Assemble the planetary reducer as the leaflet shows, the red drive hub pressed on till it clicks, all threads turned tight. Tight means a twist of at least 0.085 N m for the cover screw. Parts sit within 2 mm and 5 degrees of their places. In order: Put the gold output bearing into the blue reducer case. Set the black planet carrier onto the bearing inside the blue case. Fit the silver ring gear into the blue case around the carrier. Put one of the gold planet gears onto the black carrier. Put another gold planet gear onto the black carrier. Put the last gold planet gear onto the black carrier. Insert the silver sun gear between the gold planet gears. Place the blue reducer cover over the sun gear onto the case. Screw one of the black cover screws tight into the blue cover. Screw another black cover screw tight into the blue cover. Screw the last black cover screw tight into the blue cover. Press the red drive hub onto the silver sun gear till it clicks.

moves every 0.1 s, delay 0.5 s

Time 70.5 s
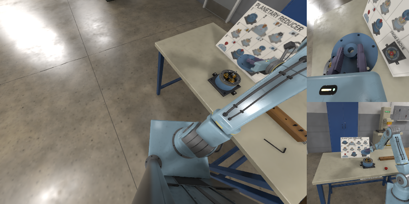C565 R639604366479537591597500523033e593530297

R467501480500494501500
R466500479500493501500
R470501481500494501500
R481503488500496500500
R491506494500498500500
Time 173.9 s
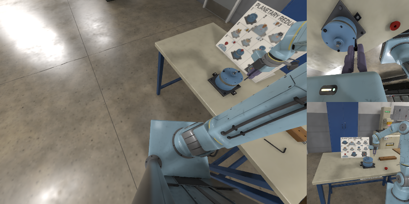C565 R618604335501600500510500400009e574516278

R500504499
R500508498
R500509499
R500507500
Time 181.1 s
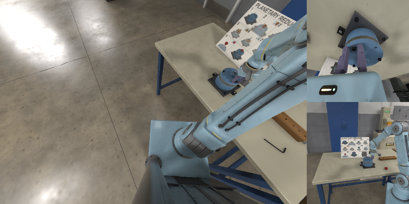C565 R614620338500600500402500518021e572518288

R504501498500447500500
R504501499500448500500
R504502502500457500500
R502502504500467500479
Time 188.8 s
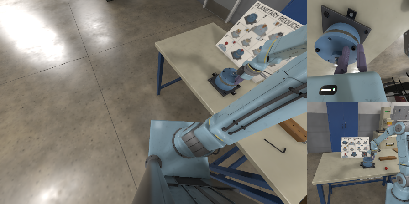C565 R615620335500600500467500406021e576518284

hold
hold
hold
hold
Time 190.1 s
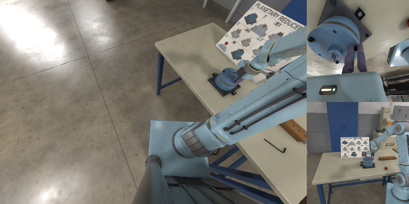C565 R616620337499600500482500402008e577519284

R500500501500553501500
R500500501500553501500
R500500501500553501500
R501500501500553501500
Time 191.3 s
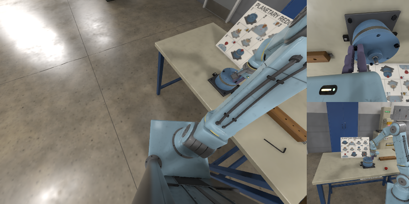C565 R615620339500600500447500585008e569519293

R501501498500555500500
R501501498500555500500
R500501498500555501500
R500501498500556501500
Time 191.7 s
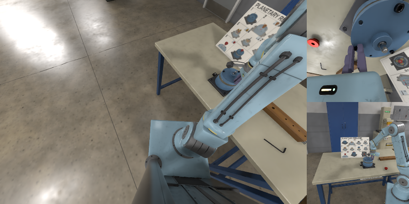C565 R616620339500600500527500596008e567519296

R500501498500558500500
R499501498500558500500
R499501498500552500500
R499501499500541501500
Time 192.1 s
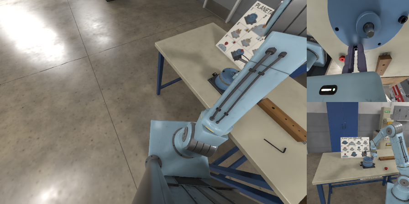C565 R617620338500600500590500544008e563520299

R499501499500526500500
R500501500500511500500
R501501499500503500513
R503499497
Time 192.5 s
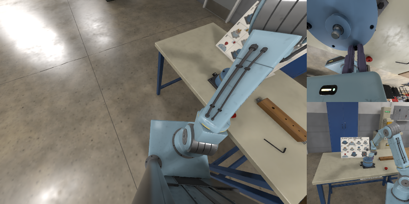C565 R617620337500600499592499460008e558522304

R503498497500494500500
R503499499500483500500
R502499502500469500500
R502499504500454500500
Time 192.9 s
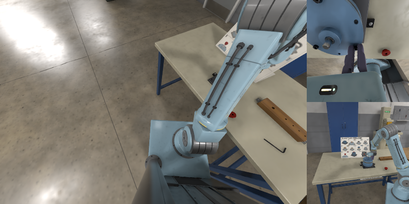C565 R617620337500600499567499426009e555523308

R501499504501445500500
R501500505501442500500
R500500505500442499500
R498500505500442499500
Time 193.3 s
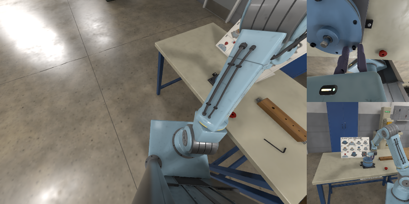C565 R618619336500600499575499434022e556522306

R497500504500442499500
R497500503500444500500
R496499502500445500500
R496499502500444499500
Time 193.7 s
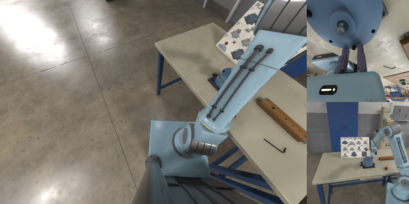C565 R618619338500600500600500505022e561521302

R495500501500445499500
R495501500500446500500
R496500499500446500500e508498489
R496500498500446499500
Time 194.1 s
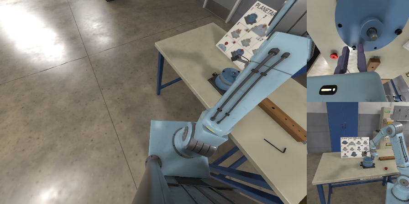C565 R617619340500600500561500579022e565520298

R497500497500447499500
R497500497500447499500
R498500496500447500500
R498500495500447500500
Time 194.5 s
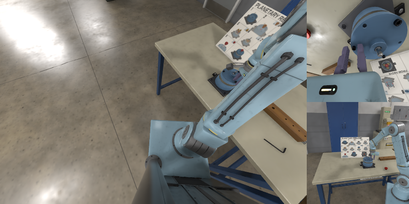C565 R615619340500600500471499596022e569519293

R499500495500448499500
R500499495500448499500
R502499496500448499500
R503500496500447500500
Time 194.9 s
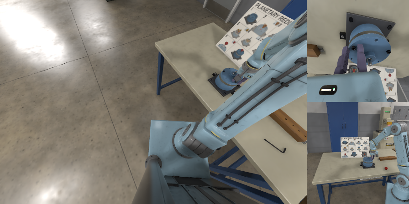C565 R614619339500600500411500545022e571518289

R503500497500447500500
R503500497500447500500
R504501498500447499500
R504502499500449499500
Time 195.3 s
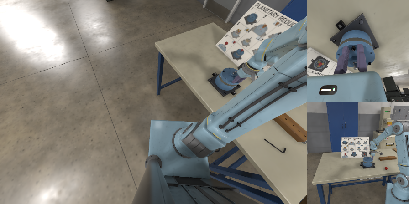C565 R613619337500600500403500477022e572518287

R503502502500457500500
R502502504500467500479
R501501504500482500500
R500500502500494500500
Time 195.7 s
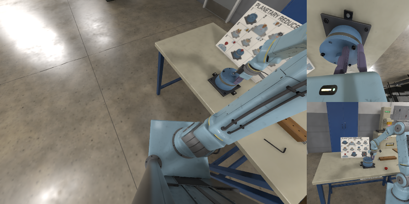C565 R615619335500600500458500409022e576518284

hold
hold
hold
hold
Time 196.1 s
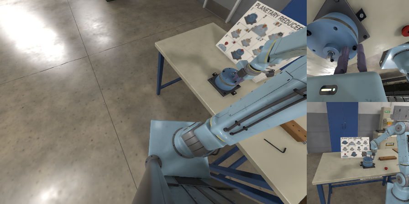C565 R616620336500600500512500401021e578519283

hold
R500500500500512500500
R500500500500526500500
R499500500500539500500
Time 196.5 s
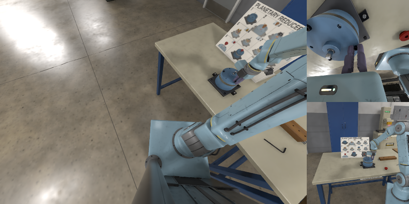C565 R616620337500600500518500402009e578519283

R499500500500548500500
R499500500500552500500
R499500501500553500500
R499500501500552500500
R499500501500552501500
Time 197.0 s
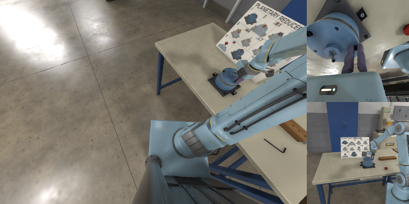C565 R616620337500600500498500400009e578519284

R500500501500553501500
R500500501500553500500
R500500501500553500500
R500500501500552501500
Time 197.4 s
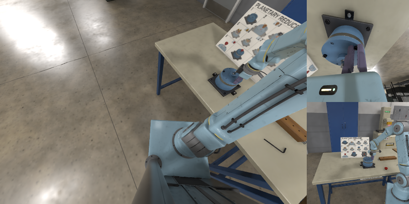C565 R615620337500600500423500436009e574518287

R501500500499552501500
R501500500499553501500
R501500500500554501500
R501500500500553501500
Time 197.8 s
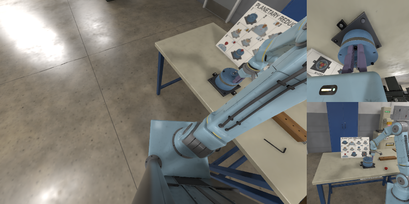C565 R615620338500600500400500500009e572518289

R501500500499554501500e497501505
R501501499499555501500
R501501499500555501500
R501501499500554501500
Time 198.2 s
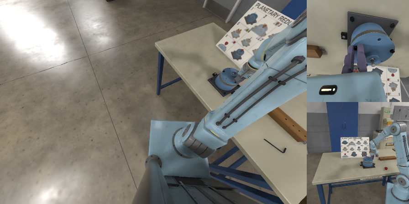C565 R615620338500600500431500572009e569519292

R501501499500554501500
R501501498500556501500
R500501498500556501500
R500501498500556501500
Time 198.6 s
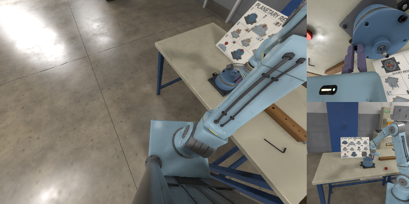C565 R616620339501600500506500600009e567519295

R500501498500556501500
R499501498500558500500
R499501498500558500500
R499501499500552501500
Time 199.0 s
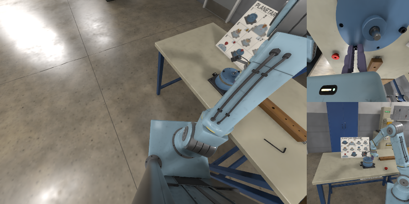C565 R617620338500600500584500554009e563520299

R499501499500540501500
R499501500500527500500
R500501500500512500500
R501501499500503500512
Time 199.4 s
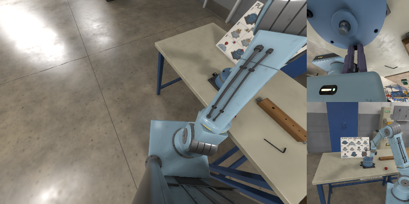C565 R617620337500600500598499481009e560521303

R503499497
R504498497500494500500
R503498499500482500500
R501499502500468500500
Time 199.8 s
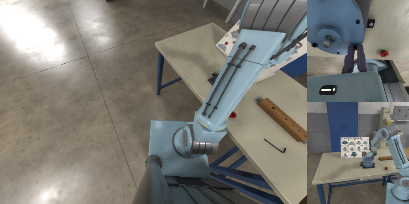C565 R617620337500600500567500426009e555523308

R501500504500455499500
R502500505501445499500
R501500505500442500500
R500499504500442500500
